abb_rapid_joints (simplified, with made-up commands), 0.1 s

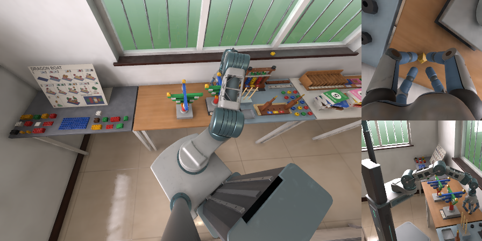R joints 86 -36 62 62 0 55 -93, 399 -553 784, 0 -1 -100, 73 68 0, 34, tips 0 -27 158, 27 0 157, 0 27 158, -27 0 157. Torso joints 576. Base. Head -36 61. Camera -7 124 1530, 39 -29 -88, -59 -80 0
MoveAbsJ [86.1,-36.4,62.5,61.8,0.1,55.4,-92.8], v10, fine, tool0;
g_MoveTo 34.2;
Set_thumb [0.0,-26.6,157.6];
Set_index [26.8,0.0,157.0];
Set_middle [0.0,26.6,157.8];
Set_ring [-26.7,0.0,157.5];
Set_torso [575.8];
Set_base [0.0,0.0,0.0];
Set_head [-36.5,61.1];

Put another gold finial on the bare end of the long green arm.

MoveAbsJ [86.5,-37.0,64.4,61.3,0.1,54.0,-92.5], v100, fine, tool0;
g_MoveTo 33.9;
Set_thumb [0.0,-26.5,157.7];
Set_index [26.9,0.0,156.9];
Set_middle [0.0,25.8,157.0];
Set_ring [-26.4,0.0,156.7];
